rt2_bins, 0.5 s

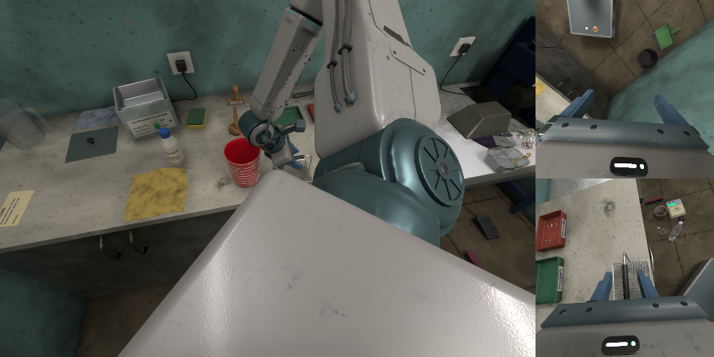R 284 -526 105, -34 -50 -80, -67 72 -16, 45. L 450 376 407, 0 0 -100, 0 100 0, 110. Camera 93 -64 678, 32 -50 -81, -84 -54 0

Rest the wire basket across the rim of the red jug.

0 128 128 128 129 127 128 243 128 128 128 128 128 128 0
